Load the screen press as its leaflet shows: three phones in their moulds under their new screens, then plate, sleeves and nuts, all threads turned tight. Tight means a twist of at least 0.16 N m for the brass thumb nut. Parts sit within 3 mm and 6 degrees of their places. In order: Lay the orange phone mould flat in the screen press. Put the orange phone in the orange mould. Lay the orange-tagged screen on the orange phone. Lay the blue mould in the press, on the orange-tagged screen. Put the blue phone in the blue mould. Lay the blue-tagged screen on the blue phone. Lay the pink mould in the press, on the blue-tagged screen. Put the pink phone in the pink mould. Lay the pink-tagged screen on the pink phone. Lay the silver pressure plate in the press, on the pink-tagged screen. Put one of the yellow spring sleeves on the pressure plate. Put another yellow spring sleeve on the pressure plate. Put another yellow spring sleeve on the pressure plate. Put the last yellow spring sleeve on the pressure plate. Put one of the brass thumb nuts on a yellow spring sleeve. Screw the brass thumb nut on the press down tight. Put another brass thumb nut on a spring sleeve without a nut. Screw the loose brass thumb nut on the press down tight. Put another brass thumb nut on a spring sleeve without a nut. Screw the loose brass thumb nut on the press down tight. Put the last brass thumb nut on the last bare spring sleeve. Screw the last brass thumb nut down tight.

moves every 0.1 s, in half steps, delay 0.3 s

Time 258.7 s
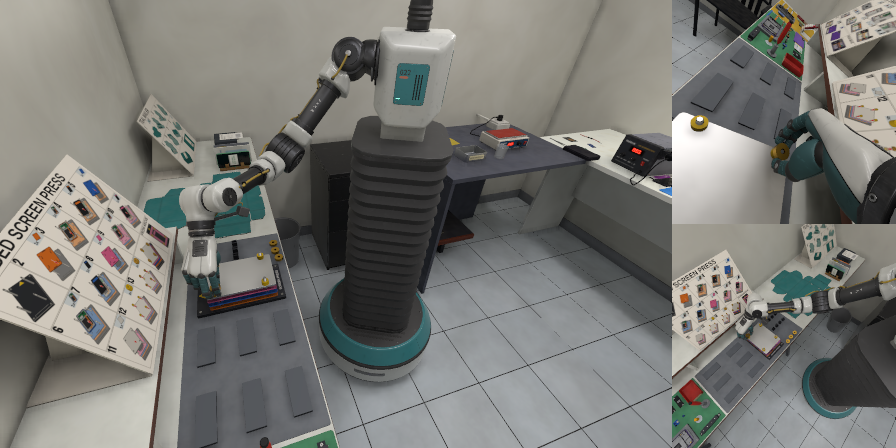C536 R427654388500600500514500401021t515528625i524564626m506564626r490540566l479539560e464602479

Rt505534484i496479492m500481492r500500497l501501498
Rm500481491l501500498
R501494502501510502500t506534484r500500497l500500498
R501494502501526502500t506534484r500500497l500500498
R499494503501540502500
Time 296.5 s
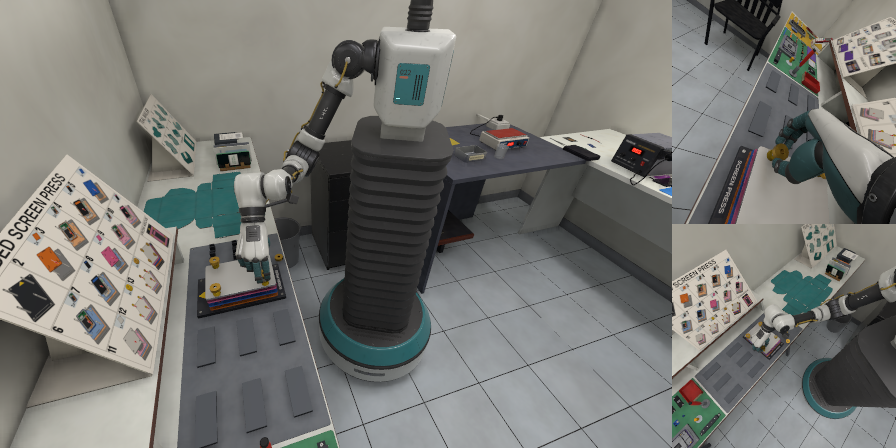C536 R457650398500600500513500401019t514529624i524562625m506563625r490543556l478542551e475614496

hold
R501502502
R501504502501502502500
R501504502501520502500
R502500499500542500500
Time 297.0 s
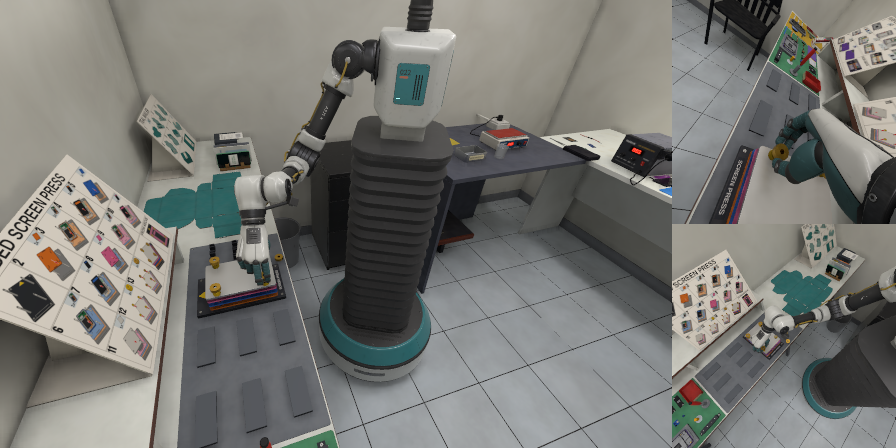C536 R456651398500600500513499401019t514529624i524562625m506563625r490543556l478542551e476614496

R503500501500556500500t501515496i499494499m500492497
R501498502500558500500t502518495m500491497
R501500502500558500500t502520494i499493498m499490496
R500500500500558500500t502519494i498492497
R502500499501558502500
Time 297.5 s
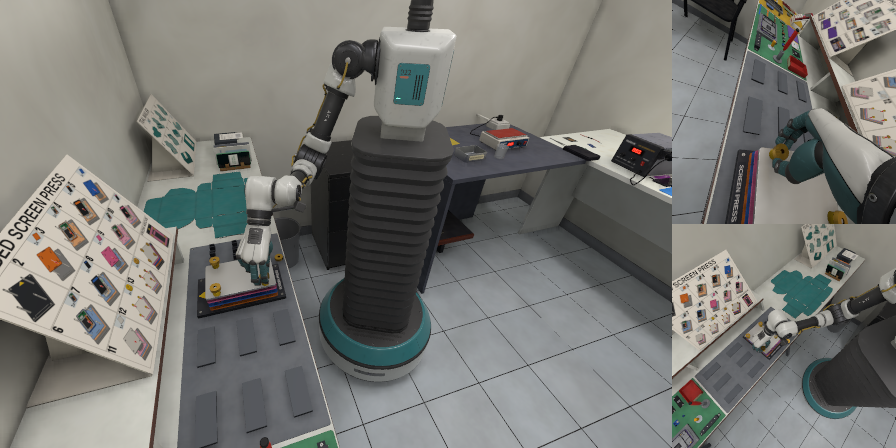C536 R456652398500600500486500401019t514529624i524562625m506563625r490543556l478542551e482617497

R501500502501554502500
R501498502501536502500
hold
hold
hold
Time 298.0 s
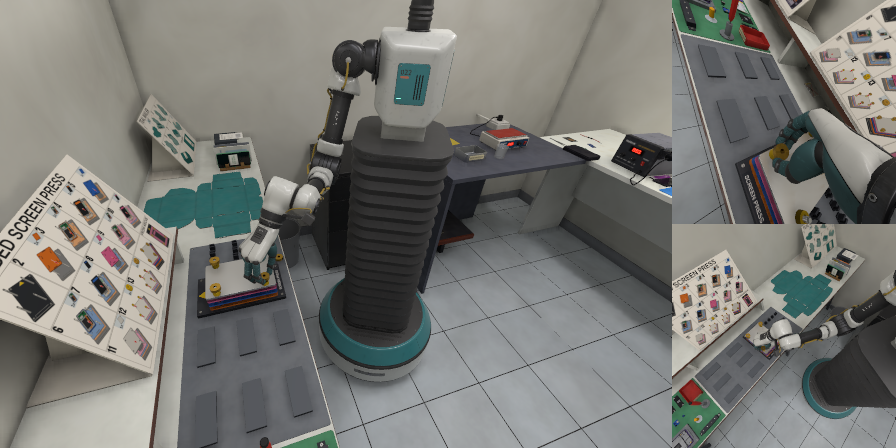C536 R457652398500600499442499418018t514530624i523562625m505563625r490543556l478542551e494620493

Rt501510498i500496499m500495498
Rt499500500i500499500m500499500
Rt500498500i500502500m500502500
Rt500496500i499504500m500504500
Rt500492500i500509500m500509500r500499502l500499501
Ri500510500r500500504l501497503
